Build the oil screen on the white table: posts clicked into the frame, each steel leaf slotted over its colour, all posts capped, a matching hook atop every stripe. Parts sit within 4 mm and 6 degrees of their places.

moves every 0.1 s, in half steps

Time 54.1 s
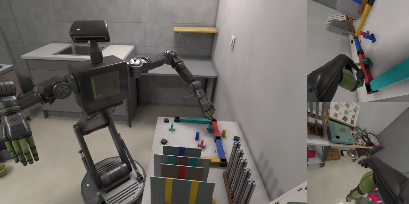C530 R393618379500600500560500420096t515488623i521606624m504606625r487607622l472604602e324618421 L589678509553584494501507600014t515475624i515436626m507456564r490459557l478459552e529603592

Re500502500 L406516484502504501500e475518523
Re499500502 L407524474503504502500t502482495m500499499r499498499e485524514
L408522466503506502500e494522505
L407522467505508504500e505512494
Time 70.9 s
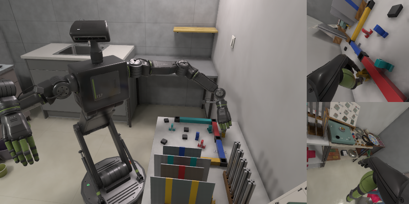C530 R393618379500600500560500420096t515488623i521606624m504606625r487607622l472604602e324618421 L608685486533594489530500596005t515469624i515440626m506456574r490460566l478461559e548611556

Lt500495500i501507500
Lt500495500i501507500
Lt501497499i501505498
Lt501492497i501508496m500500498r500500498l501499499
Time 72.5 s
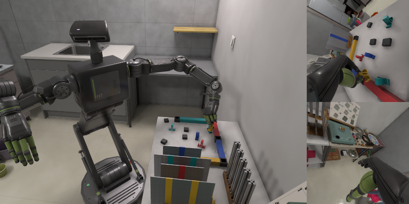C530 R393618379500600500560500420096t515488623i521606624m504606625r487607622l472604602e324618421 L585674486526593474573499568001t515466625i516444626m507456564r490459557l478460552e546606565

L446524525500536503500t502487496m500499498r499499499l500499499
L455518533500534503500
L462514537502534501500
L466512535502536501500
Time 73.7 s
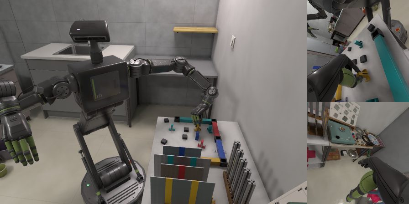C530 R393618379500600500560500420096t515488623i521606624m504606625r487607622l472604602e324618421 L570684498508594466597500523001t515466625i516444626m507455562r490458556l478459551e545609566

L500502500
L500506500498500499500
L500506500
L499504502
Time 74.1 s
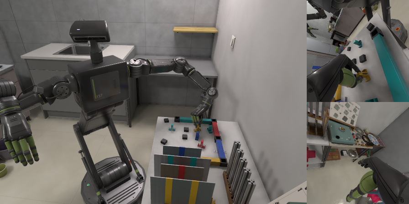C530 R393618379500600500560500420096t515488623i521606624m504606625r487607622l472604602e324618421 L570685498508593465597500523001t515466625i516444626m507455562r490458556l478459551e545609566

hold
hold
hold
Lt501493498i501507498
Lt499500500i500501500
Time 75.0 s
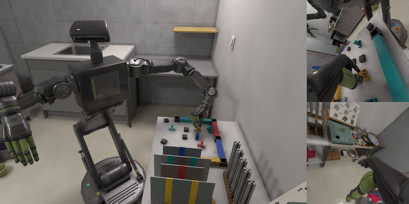C530 R393618379500600500560500420096t515488623i521606624m504606625r487607622l472604602e324618421 L570685498508593465597500523011t515472625i515437626m507455563r490459557l478459552e545609566

Lt500504499i499493499m500500506r500501506l500501503
Li500499500m500502506r500501504l501501505
Lt500498500m500500507l501500503
Lr500500502l500500503
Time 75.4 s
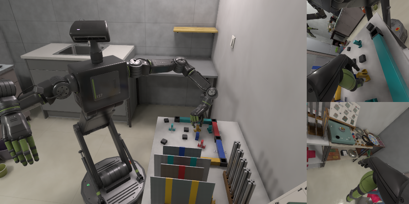C530 R393618379500600500560500420096t515488623i521606624m504606625r487607622l472604602e324618421 L570685498508593465597500523014t515474624i515432626m507457571r490460562l478460557e545609566

L500498500m499499504r500500502l500500502
hold
L500488500r500500502
L500474500m500500501r500500502l501500501
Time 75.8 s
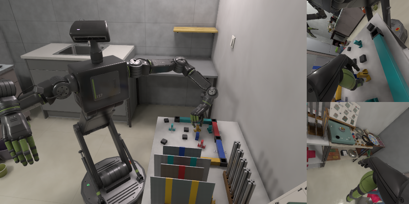C530 R393618379500600500560500420096t515488623i521606624m504606625r487607622l472604602e324618421 L570684498508593465597500523014t515474625i515433626m506457574r490460564l478460558e545609566

L499464502r500500502
L497462500
L498470499l500501501
L500484500
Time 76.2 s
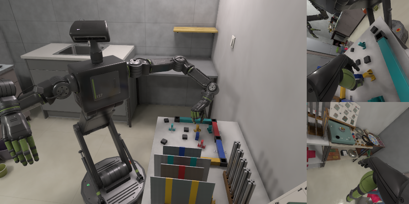C530 R393618379500600500560500420096t515488623i521606624m504606625r487607622l472604602e324618421 L570677497508593465597500523014t515474625i515433626m506457574r490460566l479461560e544607568

hold
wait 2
Lt500501500i500498500m500500501
Lt500509502i500489502m499499512
Lt500522502i501476502m499487534
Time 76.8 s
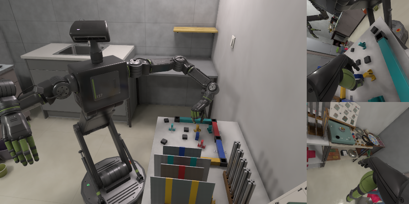C530 R393618379500600500560500420096t515488623i521606624m504606625r487607622l472604602e324618421 L570677498508593465597500523017t515476625i515430626m506457577r490460566l478461560e544607568

Lt500532499i504469499m499456547
Lt500530496i508473496m500442538
Lm501456518
Lm501473502
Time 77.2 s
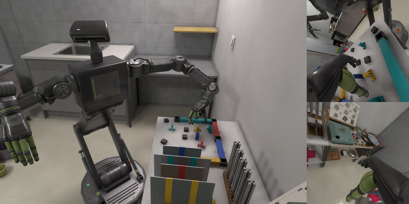C530 R393618379500600500560500420096t515488623i521606624m504606625r487607622l472604602e324618421 L570677498508593465597500523093t515509624i522396625m505405626r490460566l478461560e544607568

Li502498500
hold
Lm500497500
hold
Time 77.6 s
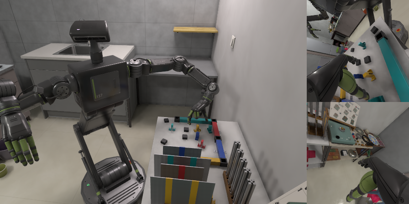C530 R393618379500600500560500420096t515488623i521606624m504606625r487607622l472604602e324618421 L570677498508593465597500523096t515512623i524394624m506393625r490460566l478461560e544607568

hold
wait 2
L500492493500496503500t500487502i500506501m500508500
L502484484500488507500t500482502i500511501m500513500
L506476469500480510500t500483501i500513500m500512500
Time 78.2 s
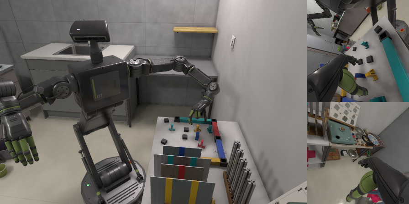C530 R393618379500600500560500420096t515488623i521606624m504606625r487607622l472604602e324618421 L571675495507594466596503529081t515499625i524403626m506403625r490460566l478461560e545607568

L509472459499472512500t500488500i500511500m500512500e509492484
L509470452499468514500t500487500i500512500m500512500
L510470450499466514500t500491500i500513500m501512500
L511472448499466514500t500492500i500512500m501512500
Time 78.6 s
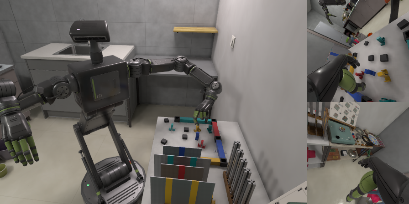C530 R393618379500600500560500420096t515488623i521606624m504606625r487607622l472604602e324618421 L573669485505594467585513550053t515486624i524418625m506417625r490460566l478461560e546606564

L510470450499464514500i500510500m500511500
L509472454499464514500i500505500m500505500
L509474454498466516500t500498500i500504500m500504500
L511474456498466516500t500497500
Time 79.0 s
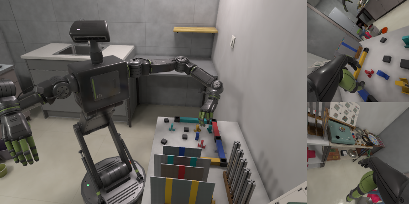C530 R393618379500600500560500420096t515488623i521606624m504606625r487607622l472604602e324618421 L575664474502595468567522570042t515483624i524426625m506425625r490460566l478461560e547606561

L511474458498466516500i500502500m500502500l501500499
L510474460499464514500i500501500l501500500
L509476462499464514500t500496500i500502500m500502500l501500499
L509476464499466514500t500499500i500499500m499500500l500499500
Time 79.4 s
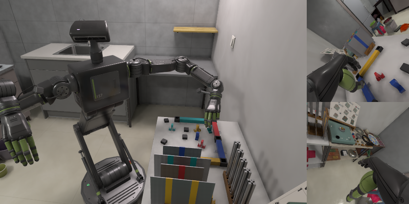C530 R393618379500600500560500420096t515488623i521606624m504606625r487607622l472604602e324618421 L577659466500595468544529585036t515479624i524428625m506427625r490460566l479461559e548606560

Re500500500 L509476464498466516500i500499500m500499500l500499500e502488494
L509476464498464516500m500499500l500500501
L510476467499464514500t500501500
L510476467501466516500l500501500
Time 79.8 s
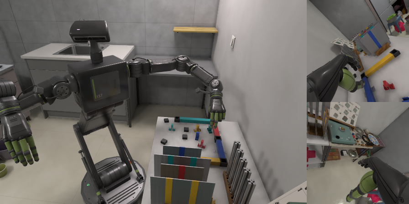C530 R393618378500600500560500420096t515488623i521606624m504606625r487607622l472604602e324618421 L580654458497594467516533593038t515480624i524427625m506426625r490460566l479461560e548604558

L510476467498466516500
L510476467498464516500
L509478469501464516500
L508476466499466514500
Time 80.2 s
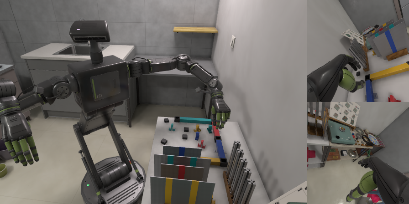C530 R393618378500600500560500420096t515488623i521606624m504606625r487607622l472604602e324618421 L582649451495594465488534593038t515480624i524427625m506426625r490460566l478461560e549601556

L508476466498466516500e503470480
L508476466498464516500
L508476466501464516500
L507478465501464516500
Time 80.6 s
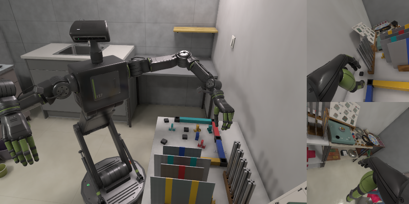C530 R393618378500600500560500420096t515488623i521606624m504606625r487607622l472604602e324618421 L584645443493593463461531587038t515480624i524427625m506426625r490460566l478461560e549594551

L508476463500464517500e499464464
L508476463498464516500e499472464
L508478463498464516500e500474457
L507474460498464516500e499478454
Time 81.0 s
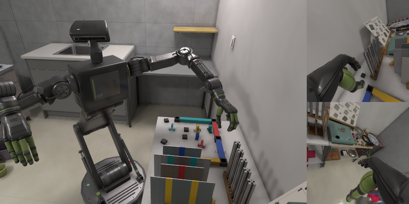C530 R393618378500600500560500420096t515488623i521606624m504606625r487607622l472604602e324618421 L585640434492592460437526573038t515480624i524427625m506426625r490460566l478461560e549587543

L507478460500464517500e500492457
L505478456498464516500e500500457
L505480456498464516500e500504450
L505478454498464516500e496498442
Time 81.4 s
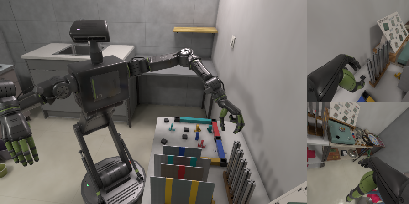C530 R393618378500600500560500420096t515488623i521606624m504606625r487607622l472604602e324618421 L587636425492590458417518554038t515480624i524427625m506426625r490460566l478461560e549586533

L503480452500464517500
L501482448501464516500
L503484447499464514500
L503488450499466514500
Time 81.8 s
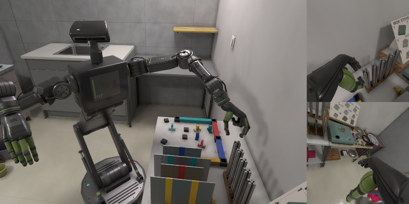C530 R393618378500600500560500420096t515488623i521606624m504606625r487607622l472604602e324618421 L588633413493589455405507530038t515480624i524427625m506426625r490460566l478461560e546584518

L502496454499470514500
L500506467499478512500
L499510482498484506500
L501506496499490502500
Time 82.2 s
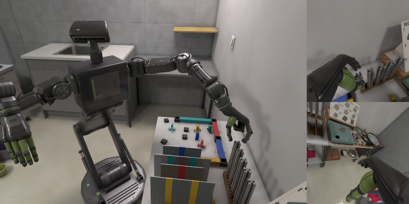C530 R393618378500600500560500420096t515488623i521606624m504606625r487607622l472604602e324618421 L588634406493588454401500515038t515480624i524427625m506426625r490460566l478461560e543585507

hold
L499498504500500500500
hold
L500498503
hold
L502508504t500495500i500505500m500505500
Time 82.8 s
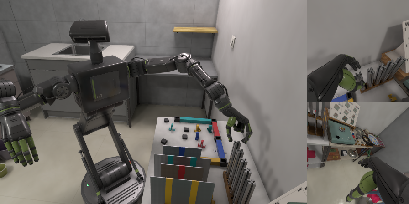C530 R393618378500600500560500420096t515488623i521606624m504606625r487607622l472604602e324618421 L588634406494588454401500514038t515480624i524427625m506426625r490460566l478461560e543585506

L504528505
L505536506t500495500i500505500m500505500
L504532505t500496500i500505500m500505500
L502518504t500496500i500505500m500505500
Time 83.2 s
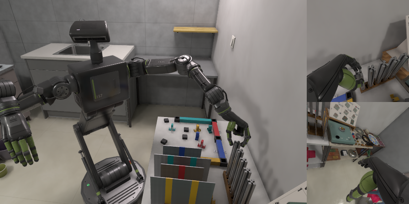C530 R393618378500600500560500420096t515488623i521606624m504606625r487607622l472604602e324618421 L588641407493588454401500514027t515475624i524432625m506432625r490460566l478461560e543588506

Lt500496500i500505500m500505500
Lt500496500i500505500m500505500
L498498503t500496500i500505500m500505500
Lt500499500i500501500m500501500
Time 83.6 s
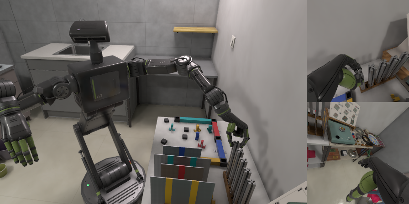C530 R393618378500600500560500420096t515488623i521606624m504606625r487607622l472604602e324618421 L588642407493588454401500514020t515472625i524437626m506437626r490460566l478461560e544588506

Lt501492498i499503499m500502499r500500499l501499499
Lt501485495i499505497m500505497r500500497l501500497
Lt502482494i498508497m499507496
L500494503r500500497l501500497
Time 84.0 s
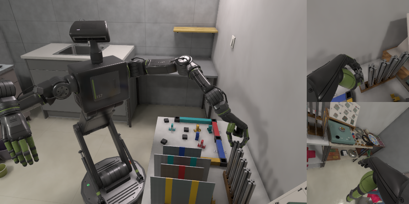C530 R393618378500600500560500420096t515488623i521606624m504606625r487607622l472604602e324618421 L588642407493588454401500514017t515470624i523437625m506437625r490460563l479461557e544588506

L500484503t501483495i499510498m499509497r500500497l501499497e497488498
L500472503
L499460504i499510497r500500497l500500498
L502456514502498501500t502483495r500499497l500500498
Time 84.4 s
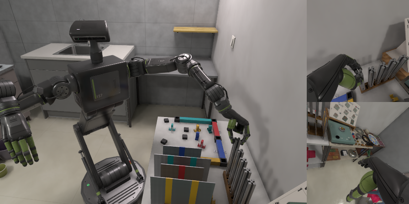C530 R393618378500600500560500420096t515488623i521606624m504606625r487607622l472604602e324618421 L588636407494588454401500514017t514470624i524438626m506438625r490460560l479460554e543586506

L507458528
L513466550504500501500
L518476572506502502500r500499498l500499498
L522486590508502503500
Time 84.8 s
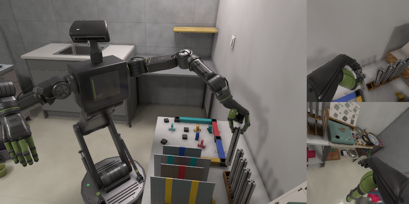C530 R393618378500600500560500420096t515488623i521606624m504606625r487607622l472604602e324618421 L591630419493590457401499514017t514470624i524438625m506438625r490459558l479460552e545582515

L525492599508502503500e515492579
L526496605508502503500r499499499l500499499e512494584
L525498607509500504500e508502582
L523500608509500504500e507508580
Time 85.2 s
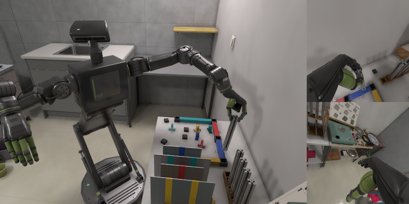C530 R393618378500600500560500420096t515488623i521606624m504606625r487607622l472604602e324618421 L597630441490592463401495514017t514470624i524438625m506438625r490458556l478459551e548582533

L522500607509500504500e502512580
L522498607509500504500e498512576
L520496606508500506500e494516574
L520496606508500506500e492518570
